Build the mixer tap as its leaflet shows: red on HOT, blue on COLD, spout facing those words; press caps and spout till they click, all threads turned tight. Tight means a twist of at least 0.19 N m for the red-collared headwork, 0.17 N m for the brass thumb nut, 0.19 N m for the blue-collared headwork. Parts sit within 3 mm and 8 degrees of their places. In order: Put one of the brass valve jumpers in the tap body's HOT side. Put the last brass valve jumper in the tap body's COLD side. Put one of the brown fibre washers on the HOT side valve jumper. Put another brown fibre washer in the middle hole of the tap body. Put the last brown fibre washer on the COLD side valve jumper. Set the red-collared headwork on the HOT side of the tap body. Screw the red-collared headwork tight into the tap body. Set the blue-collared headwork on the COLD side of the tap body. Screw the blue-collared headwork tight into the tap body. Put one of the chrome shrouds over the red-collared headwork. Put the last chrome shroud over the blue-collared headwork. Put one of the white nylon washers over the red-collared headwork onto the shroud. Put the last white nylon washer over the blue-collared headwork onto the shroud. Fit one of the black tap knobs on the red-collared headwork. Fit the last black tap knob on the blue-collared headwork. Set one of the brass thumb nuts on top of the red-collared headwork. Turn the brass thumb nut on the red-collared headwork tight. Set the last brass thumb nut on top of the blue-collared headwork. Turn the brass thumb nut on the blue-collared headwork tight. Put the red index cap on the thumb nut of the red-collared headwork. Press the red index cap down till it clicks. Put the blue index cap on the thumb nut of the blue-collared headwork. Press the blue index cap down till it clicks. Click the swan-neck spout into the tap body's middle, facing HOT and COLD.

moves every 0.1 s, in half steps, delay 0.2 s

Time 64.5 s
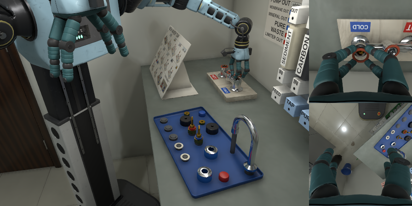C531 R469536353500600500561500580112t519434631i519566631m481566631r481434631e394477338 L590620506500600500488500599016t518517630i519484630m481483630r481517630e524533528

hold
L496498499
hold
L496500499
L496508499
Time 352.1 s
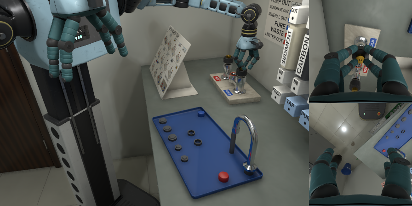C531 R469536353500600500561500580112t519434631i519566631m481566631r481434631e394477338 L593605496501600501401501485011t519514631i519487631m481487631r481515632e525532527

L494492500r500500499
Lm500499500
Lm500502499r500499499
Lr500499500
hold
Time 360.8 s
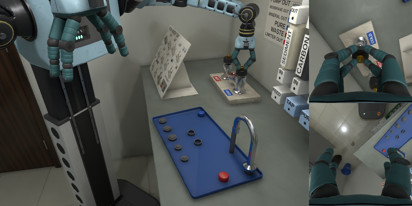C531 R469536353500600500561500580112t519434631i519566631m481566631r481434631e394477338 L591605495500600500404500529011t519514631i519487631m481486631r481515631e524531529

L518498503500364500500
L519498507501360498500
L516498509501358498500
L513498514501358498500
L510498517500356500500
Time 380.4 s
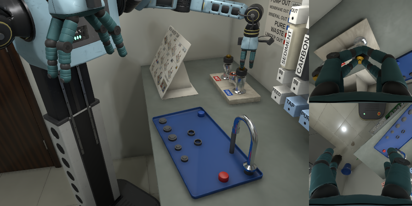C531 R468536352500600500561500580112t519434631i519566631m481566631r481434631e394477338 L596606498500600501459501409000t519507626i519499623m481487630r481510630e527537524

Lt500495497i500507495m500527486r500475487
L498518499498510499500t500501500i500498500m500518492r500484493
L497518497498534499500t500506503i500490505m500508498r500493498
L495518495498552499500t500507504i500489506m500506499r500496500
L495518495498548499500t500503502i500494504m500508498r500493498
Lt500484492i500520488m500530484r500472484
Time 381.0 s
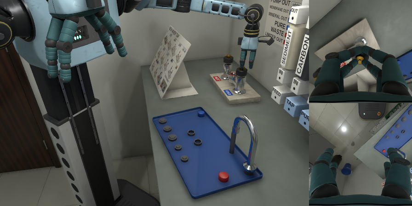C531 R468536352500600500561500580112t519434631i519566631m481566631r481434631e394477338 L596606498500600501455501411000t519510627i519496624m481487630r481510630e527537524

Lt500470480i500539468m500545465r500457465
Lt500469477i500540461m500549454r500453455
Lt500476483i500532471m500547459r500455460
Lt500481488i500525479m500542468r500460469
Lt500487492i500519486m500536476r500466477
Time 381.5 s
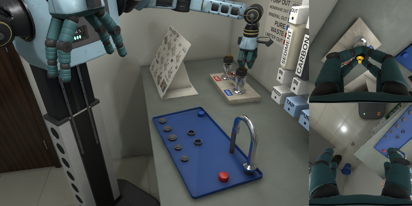C531 R468536352500600500561500580112t519434631i519566631m481566631r481434631e394477338 L595606497500600501438501421000t519507626i519498624m481487630r481510630e527537525

L498520499498510499500t500492496i500511492m500529484r500473484
L497518497498534499500t500498500i500503498m500521491r500481491
L493518494498554499500t500504503i500494503m500511497r500490497
L495518495498548499500t500508504i500489505m500506499r500496499
L497520495498532499500
Lt500494497i500508496m500519492r500482492
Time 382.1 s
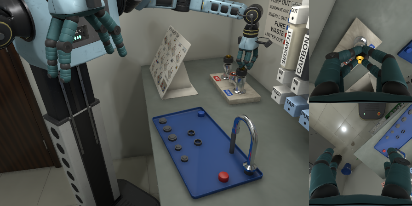C531 R468536352500600500561500580112t519434631i519566631m481566631r481434631e394477338 L595606496500600502427501432000t519510629i519495625m481487630r481510630e526537525

L501520498t500476485i500531478m500538475r500464475
Lt500466474i500543458m500548454r500453454
Lt500474479i500534466m500548455r500454455
Lt500479485i500527476m500544464r500457464
L501518498498510499500t500485490i500520484m500539473r500463473
L497518495498534501500t500490494i500513491m500532481r500469481
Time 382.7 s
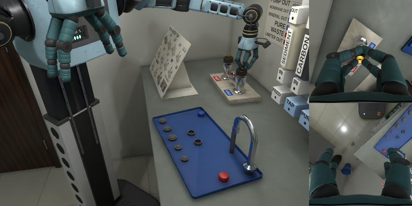C531 R468536352500600500561500580112t519434631i519566631m481566631r481434631e394477338 L594606496500600502421501439000t519507626i519499623m481487630r481510630e526536525

L493518494498552501500t500496498i500506497m500525488r500477488
L493518494498548501500t500502501i500497501m500516494r500486494
L497518495496532499500t500508504i500488506m500506499r500495499
Lm500505499r500496499
Lt499495498i500505498m500519492r500482492
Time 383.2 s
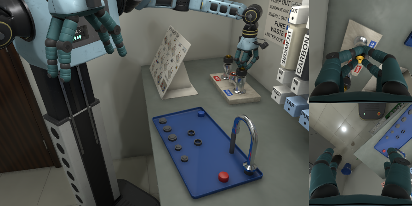C531 R468536353500600500561500580112t519434631i519566631m481566631r481434631e394477338 L594606496500600502411501454000t519509627i519497623m481487630r481510630e526536526

Lt499476487i500530479m500538475r500464475
Lt500466474i500542458m500549454r500453454
Lt500474480i500533467m500548456r500454456
Lt500480486i500527477m500544465r500458465
Lt500485491i500519485m500538474r500463474
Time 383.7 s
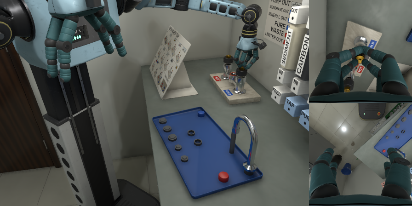C531 R468536353500600500561500580112t519434631i519566631m481566631r481434631e394477338 L593606496501600502409501459000t519507626i519499623m481487630r481510630e526535526

L499520496498508501500t500491495i500512492m500532482r500470482
L497522495498526501500t500496498i500504497m500524488r500477488
L493522494498548501500t500503502i500496502m500515495r500486495
L491522493498564501500t500508504i500488506m500505499r500496499
L491522495498566501500
L492524498496550501500t500496499i500504499m500517493r500484493
Lt500478487i500529480m500536477r500465477
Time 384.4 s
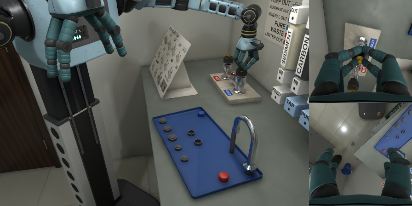C531 R468536352500600500561500580112t519434631i519566631m481566631r481434631e394477338 L593606495501600502403501476001t519511628i519494625m481487630r481511630e525535526

Lt500467475i500542459m500548456r500453456
L499522502497506503500t500473479i500535465m500548455r500453455
Lt500479485i500528475m500545463r500457463
Lt500484490i500521484m500539472r500462472
Lt500490494i500514490m500533480r500468480
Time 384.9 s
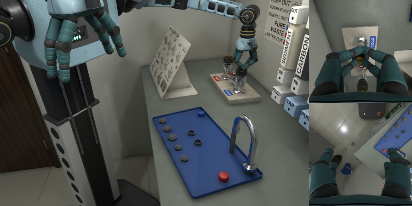C531 R468536352500600500561500580112t519434631i519566631m481566631r481434631e394477338 L592606495502600502400502496000t519507626i519499622m481487630r481510630e525534527

Lt500496498i500506496m500525487r500476487
Lt500501502i500498502m500516494r500484494
Lt500506504i500491505m500509498r500492498
L494502498t500507504i500489505m500506499r500495499
L485476494t500510503i500486505m500499500r500502500
L454462471498500501500t500511502i500484504m500494501r500509501
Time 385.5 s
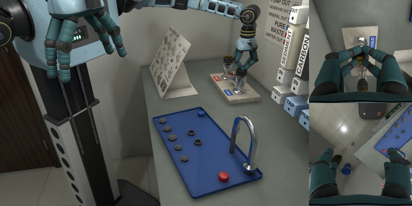C531 R468536352500600500561500580112t519434631i519566631m481566631r481434631e394477338 L592606495501600502400501497002t519512629i519494625m481487630r481511630e525534527

L410456442498496501500t500509501m500493500r500511501
L373462413498492499500t500504500
L355476393500490500500i500498501
L358488378499488502500
L368498370499488504500t500499499
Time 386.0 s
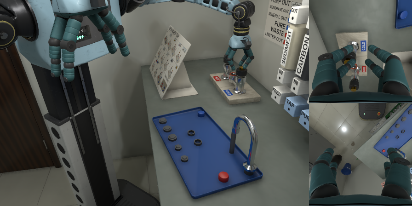C531 R469536353500600500561500580112t519434631i519566631m481566631r481434631e394478338 L580600486501600501400501495030t519524632i519477630m481480631r481520631e522526532

L381504359497488503500t500499500i500501500
L389508353498488501500t500499500i500501500
L400510346498488499500t500499500i500501500
L407512339498488499500t500499500i500501500e543626398
L421516335498490499500t500499500i500501500
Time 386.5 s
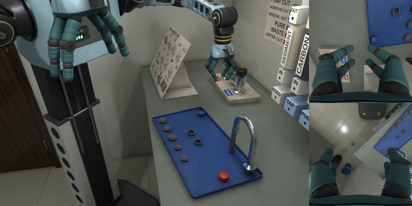C531 R469536353500600500561500580112t519434631i519566631m481566631r481434631e394477338 L556601460500600501401501487029t519522631i519477631m481479631r481521631e524531529

L433520330500490500500t500499500i500502500
L446528327500490500500t500499500
L455532324500490500500
L468540325498490499500
L478546326498492499500
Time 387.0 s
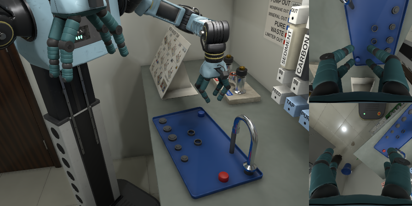C531 R469536353500600500561500580112t519434631i519566631m481566631r481434631e394477338 L542605427500600501402500479025t519521631i519479631m481479631r481521631e531555505

L491556329497492497500
L503566333497492497500
L512580346
L519594362
L519598395497498497500
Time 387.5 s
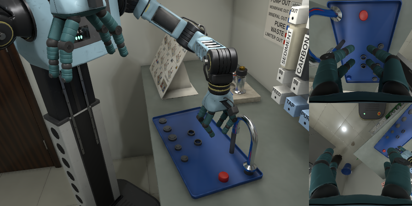C531 R469536352500600500561500580112t519434631i519566631m481566631r481434631e394477338 L540615393500600502404500473025t519521631i519480631m481479631r481521631e530563471

L517596430
L512574466
hold
hold
L503508503498500499500
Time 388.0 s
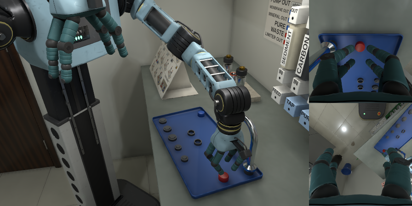C531 R469537352500600500561500580112t519434631i519566631m481566631r481434631e394477338 L543632375500600502404501472025t519521631i519480631m481479631r481521631e520561446

hold
hold
hold
L498516506498500499500
L498534508498500501500
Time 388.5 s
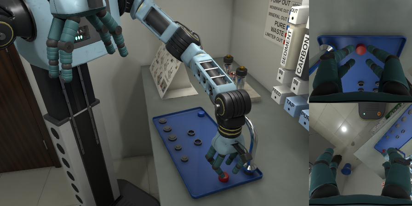C531 R469536352500600500561500580112t519434631i519566631m481566631r481434631e394478338 L543634375500600501404501472025t519521631i519480631m481479631r481521631e519561445

L498542508
L496538505
L499530504
L499522502
L499514502
